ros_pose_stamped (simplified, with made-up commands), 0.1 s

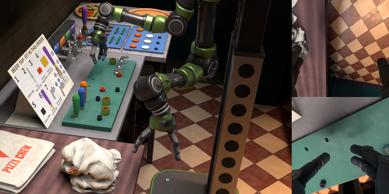R 555 -177 98, 0 -1 -100, -32 -95 1, 35, tips 0 -27 145, 12 26 146, -12 25 146. L 183 516 102, 10 17 -98, -100 -1 -10, 126, tips 0 75 145, 12 -74 147, -12 -74 147. Base. Camera 107 1697 994, 9 -86 -50, -99 -14 6
right_pose: {position: {x: 0.5547, y: -0.1773, z: 0.0977}, orientation: {x: 0.986, y: -0.164, z: 0.001, w: 0.005}}
right_gripper: {position: 0.0355}
right_thumb: {thumb_x: 0.0000, thumb_y: -0.0271, thumb_z: 0.1455}
right_index: {index_x: 0.0115, index_y: 0.0255, index_z: 0.1464}
right_middle: {middle_x: -0.0115, middle_y: 0.0255, middle_z: 0.1465}
left_pose: {position: {x: 0.1830, y: 0.5159, z: 0.1025}, orientation: {x: -0.709, y: 0.698, z: 0.025, w: 0.094}}
left_gripper: {position: 0.1261}
left_thumb: {thumb_x: 0.0000, thumb_y: 0.0752, thumb_z: 0.1454}
left_index: {index_x: 0.0115, index_y: -0.0741, index_z: 0.1465}
left_middle: {middle_x: -0.0115, middle_y: -0.0741, middle_z: 0.1465}
base: {forward: 0.0000, left: 0.0000, turn_left: 0.000}

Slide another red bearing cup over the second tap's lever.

right_pose: {position: {x: 0.5299, y: -0.1154, z: 0.0821}, orientation: {x: 0.986, y: -0.169, z: 0.001, w: 0.001}}
right_gripper: {position: 0.0357}
right_thumb: {thumb_x: 0.0000, thumb_y: -0.0263, thumb_z: 0.1454}
right_index: {index_x: 0.0115, index_y: 0.0256, index_z: 0.1464}
right_middle: {middle_x: -0.0115, middle_y: 0.0263, middle_z: 0.1465}
left_pose: {position: {x: 0.1830, y: 0.5161, z: 0.1024}, orientation: {x: -0.709, y: 0.698, z: 0.026, w: 0.094}}
